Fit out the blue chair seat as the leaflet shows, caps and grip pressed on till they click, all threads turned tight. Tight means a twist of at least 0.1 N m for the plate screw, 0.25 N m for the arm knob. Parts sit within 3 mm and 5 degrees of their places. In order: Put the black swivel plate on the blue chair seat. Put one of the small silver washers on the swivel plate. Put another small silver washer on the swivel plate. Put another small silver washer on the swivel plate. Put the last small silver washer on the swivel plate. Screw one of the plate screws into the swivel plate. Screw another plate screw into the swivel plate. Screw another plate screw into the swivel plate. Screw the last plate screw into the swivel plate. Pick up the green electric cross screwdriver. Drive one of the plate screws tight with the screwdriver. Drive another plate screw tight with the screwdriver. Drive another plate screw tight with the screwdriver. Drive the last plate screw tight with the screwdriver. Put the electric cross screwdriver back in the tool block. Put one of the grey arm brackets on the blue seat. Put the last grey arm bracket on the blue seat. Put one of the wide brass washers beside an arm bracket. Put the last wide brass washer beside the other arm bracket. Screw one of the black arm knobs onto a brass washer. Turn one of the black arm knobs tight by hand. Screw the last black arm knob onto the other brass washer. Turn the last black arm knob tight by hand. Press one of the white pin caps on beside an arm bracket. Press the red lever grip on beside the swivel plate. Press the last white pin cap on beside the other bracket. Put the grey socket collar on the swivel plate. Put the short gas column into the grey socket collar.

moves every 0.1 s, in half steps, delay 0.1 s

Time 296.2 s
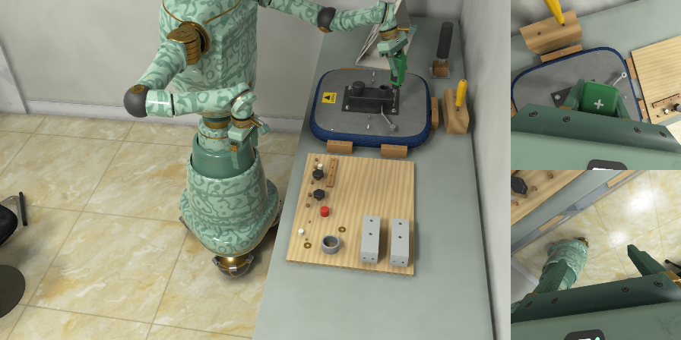C541 R476794602500600500455500411110e404736598 L611785693530591472432500427042e554764761

hold
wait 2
L497500501
L497506501
L499510502
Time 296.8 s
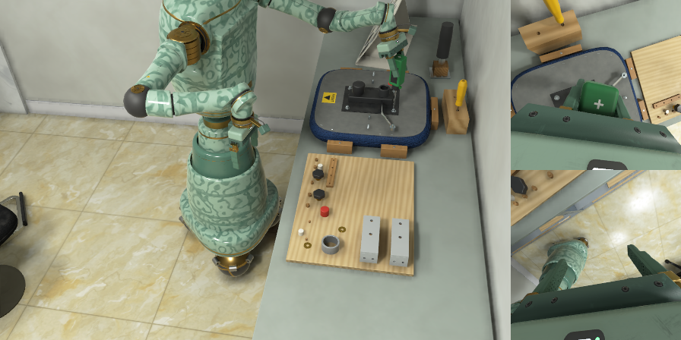C541 R476794602500600500455500411110e404736598 L611786693531591471432500427042e553765761

L499510502
L499512502501500503500
hold
hold
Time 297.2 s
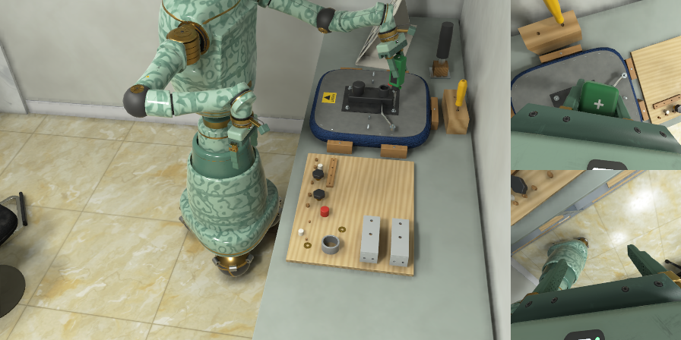C541 R476794602500600500455500411110e404736598 L611786693531591471432500427042e553765762

hold
hold
hold
hold
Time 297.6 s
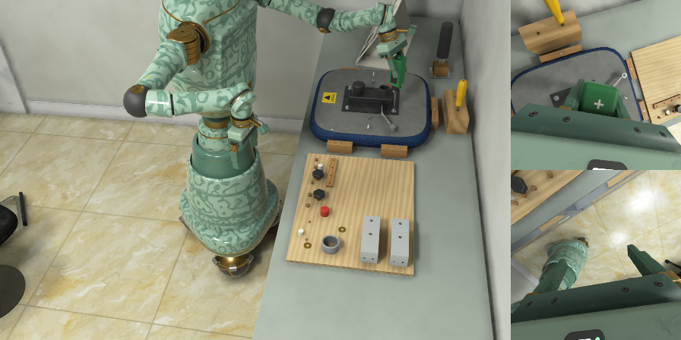C541 R476794602500600500455500411110e404736598 L611786693531591471432500427042e553765762

L498512499
hold
hold
L499512502501502503500
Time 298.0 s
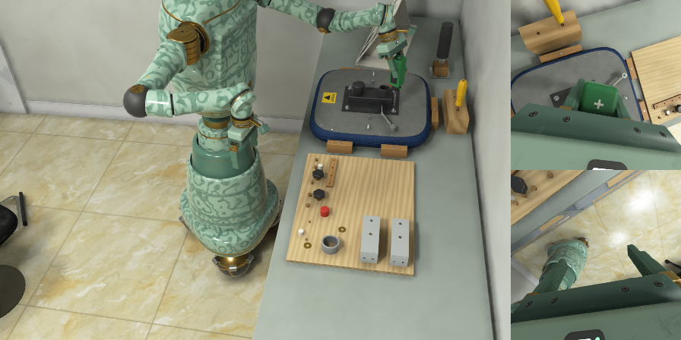C541 R476794602500600500455500411110e404736598 L611786693531591471432500427042e553765761

hold
hold
hold
hold
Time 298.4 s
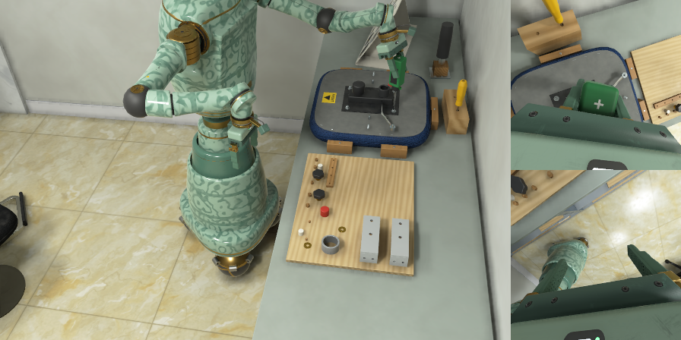C541 R476794602500600500455500411110e404736598 L611786693531591471431500427042e553766761

L499512502
hold
hold
L499512502
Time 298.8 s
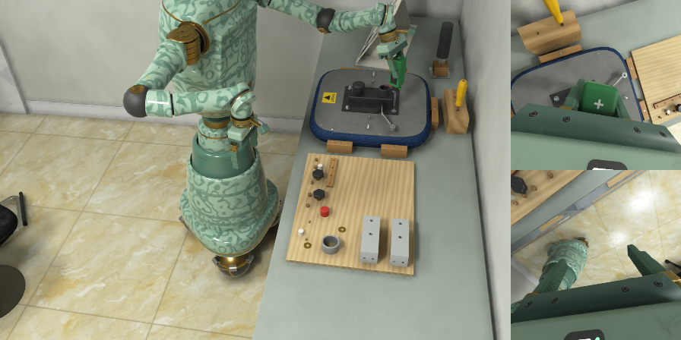C541 R476794602500600500455500411110e404736598 L611787693531591471431500427042e553766762

hold
hold
L499512502
hold
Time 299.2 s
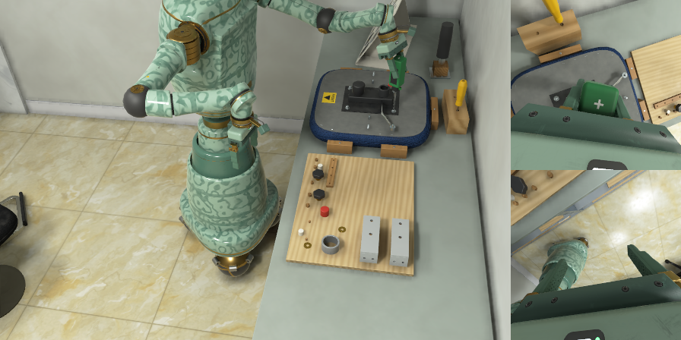C541 R476794602500600500455500411110e404736598 L611787693531591471431500427042e553766762

hold
L499514502
hold
hold
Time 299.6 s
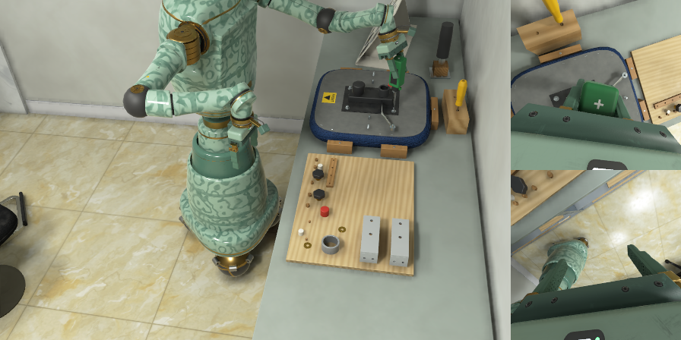C541 R476794602500600500455500411110e404736598 L611787693531591471431500427042e553766762

L500512500
hold
L497512501502502501500
hold
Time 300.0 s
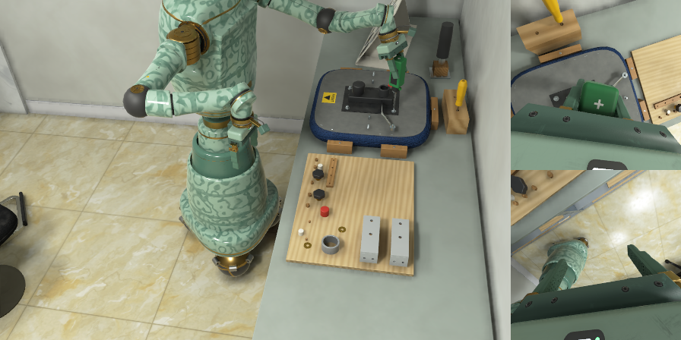C541 R476794602500600500455500411110e404736598 L611787693530591471432500427042e553766761

L499512502
hold
hold
L499512502
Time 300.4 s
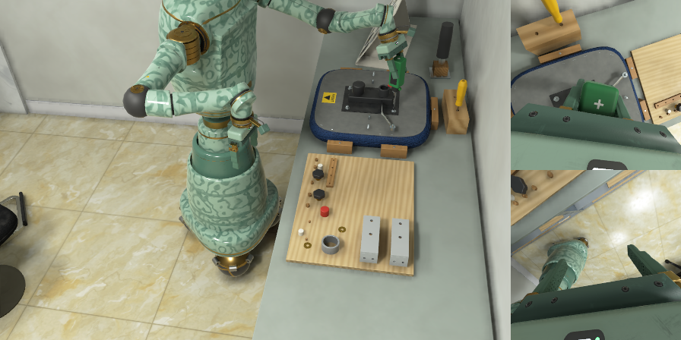C541 R476794602500600500455500411110e404736598 L611787693531591471431500428042e553766762

hold
L499514502
hold
hold
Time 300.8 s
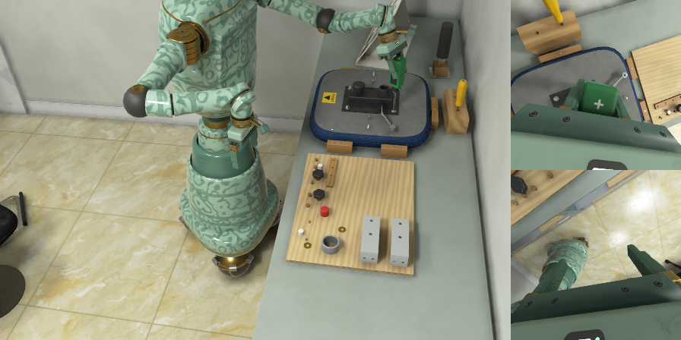C541 R476794602500600500455500411110e404736598 L611787693531591471432500427042e553766762

L500512500
hold
hold
hold
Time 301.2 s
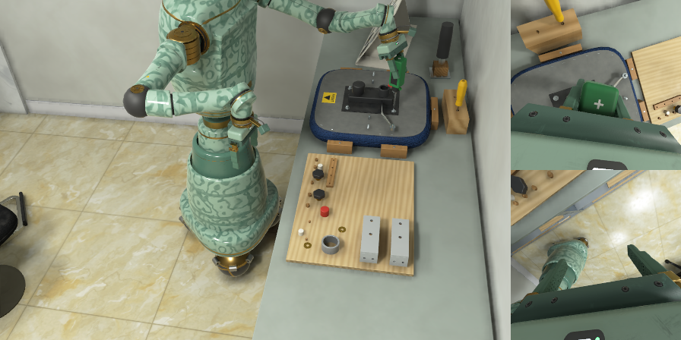C541 R476794602500600500455500411110e404736598 L612787693531591471433499426042e553766761

L497512501
hold
L497512501502506501500
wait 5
L499514502
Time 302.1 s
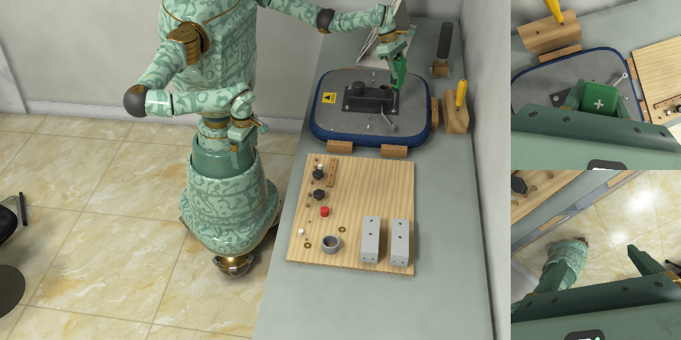C541 R476794602500600500455500411110e404736598 L611787693531591471432500427042e553766762

hold
hold
hold
L500512500504504501500
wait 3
L499512502502504501500
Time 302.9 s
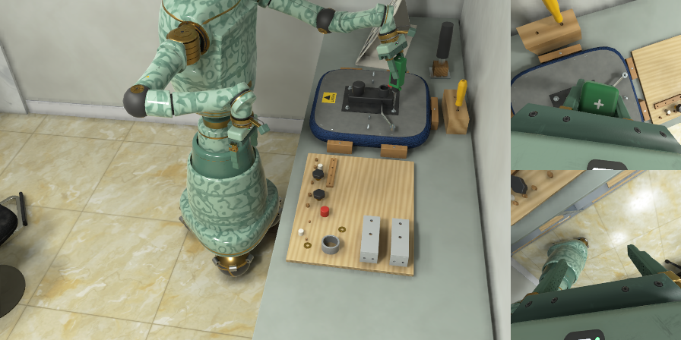C541 R476794602500600500455500411110e404736598 L611787693531591471431500427042e553766761

hold
L499514502
hold
L499512502
hold
hold
L499514502502504501500
hold
L499512502
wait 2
L499514502
hold
L499512502
L499512502504504501500
L499514502
hold
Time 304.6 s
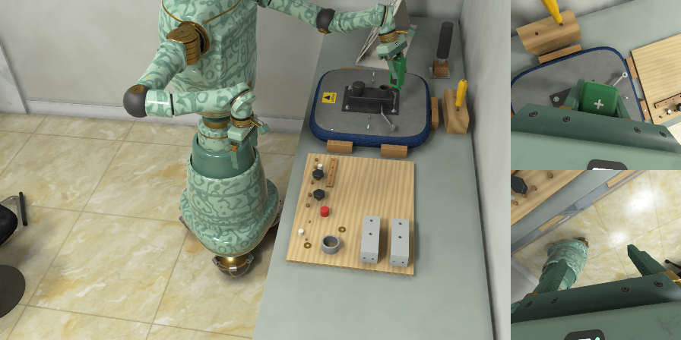C541 R476794602500600500455500411110e404736598 L611787693531591471431500428042e553766762

hold
L499512502
hold
L499514502
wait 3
L501508503502500501500
L501502503502496501500
L501494503502494501500
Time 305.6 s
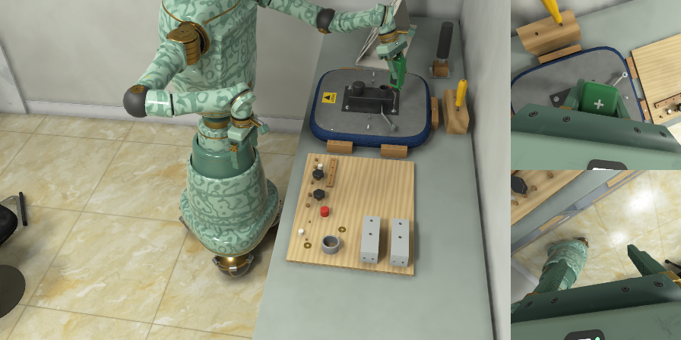C541 R476794602500600500455500411110e404736598 L611787693531591471431500427042e553766761

L499486504
L499478504
L497476501
L498484499
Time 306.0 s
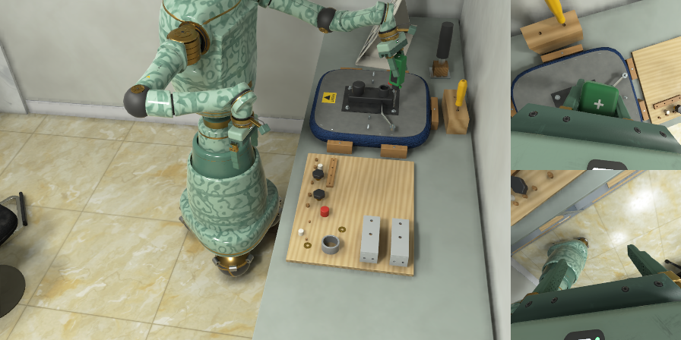C541 R476794602500600500455500411110e404736598 L611784694531591472433501426042e554764761

hold
hold
hold
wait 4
L500508500502500501500
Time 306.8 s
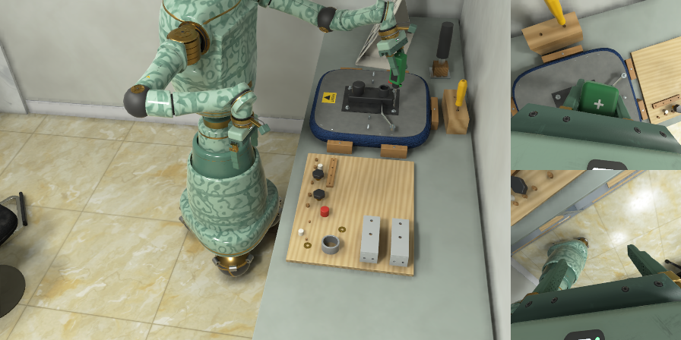C541 R476794602500600500455500411110e404736598 L611784693531591472433501426042e554764761

L502516501
L500512500
hold
hold
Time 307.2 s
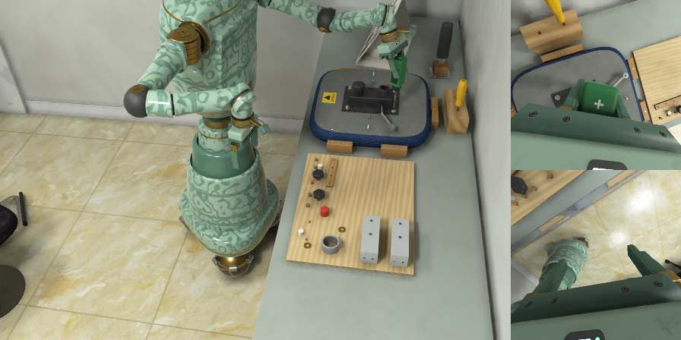C541 R476794602500600500455500411110e404736598 L612786693531591473433501426042e554765760

hold
L499498502499500502500
hold
L499502502
L498508499
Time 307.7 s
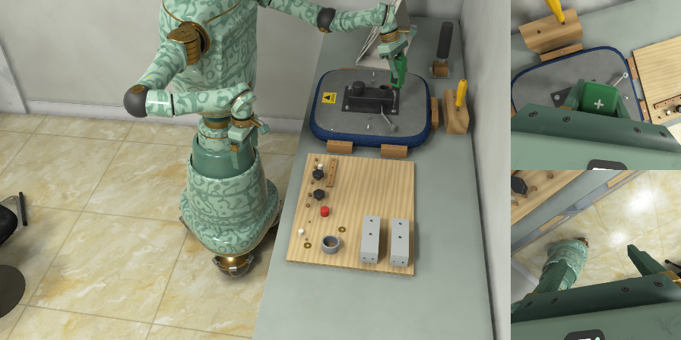C541 R476794602500600500455500411110e404736598 L612786693530592473433500426042e554764760

L497512501
L500514500
hold
hold
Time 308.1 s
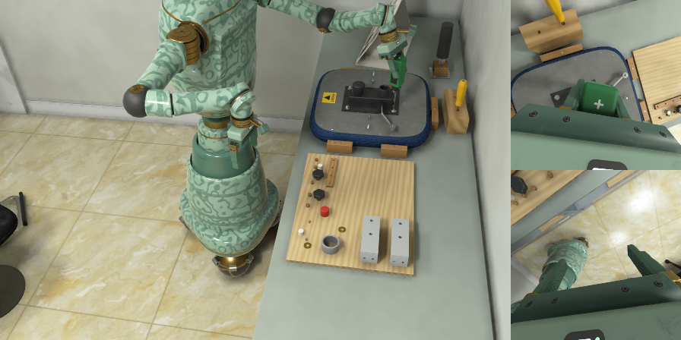C541 R476794602500600500455500411110e404736598 L612786693530591473433500426042e553765760

L499512502
hold
hold
L500510500
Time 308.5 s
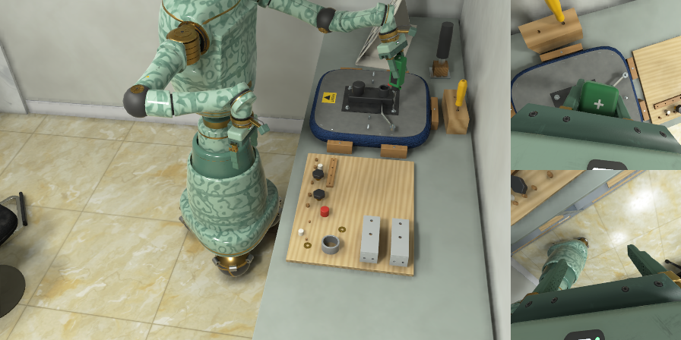C541 R476794602500600500455500411110e404736598 L611786693530591473433500426042e553765760

hold
L500512500
L500512500500502500500
hold
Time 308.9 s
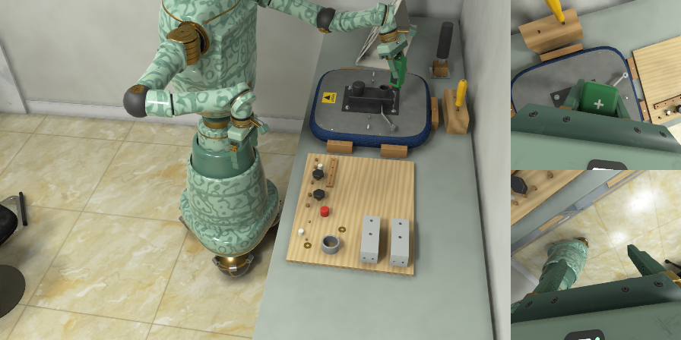C541 R476794602500600500455500411110e404736598 L611786693530591473433500426042e553765761

hold
L502510501
L502510501502500501500
hold
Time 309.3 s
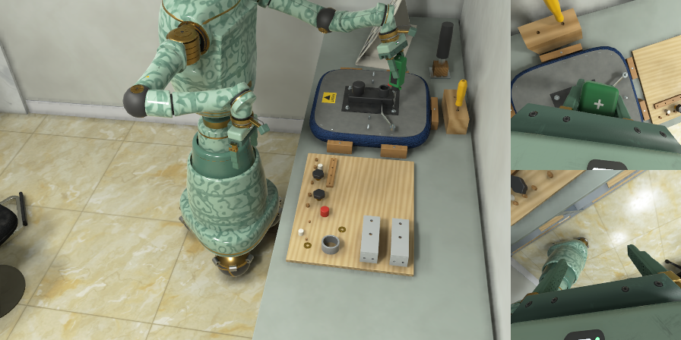C541 R476794602500600500455500411110e404736598 L611786693530591472432500427042e553765760

L499512502
hold
hold
hold
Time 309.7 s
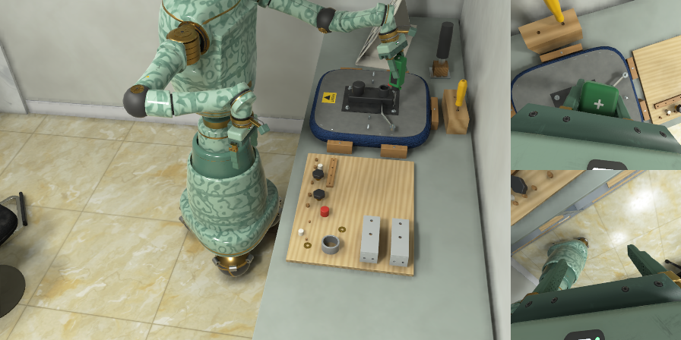C541 R476794602500600500455500411110e404736598 L611786693531591473432501427042e553765761

hold
hold
hold
hold
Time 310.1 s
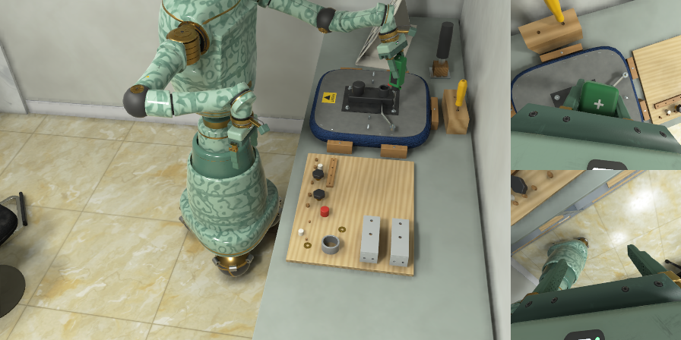C541 R476794602500600500455500411110e404736598 L611786693530591473432501427042e553765760

hold
L502510501
hold
hold
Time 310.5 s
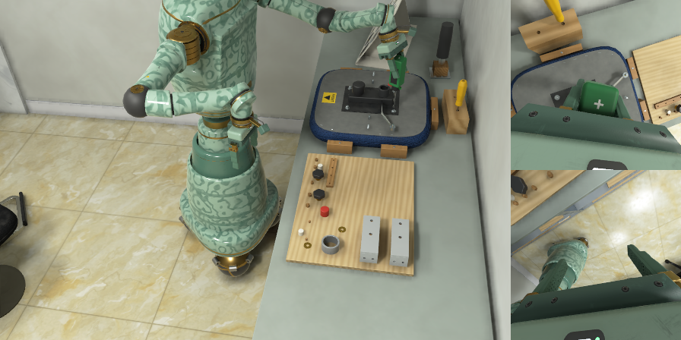C541 R476794602500600500455500411110e404736598 L612786693530591473432501427042e554765760

L499512502500502500500
hold
hold
L502512501502500501500
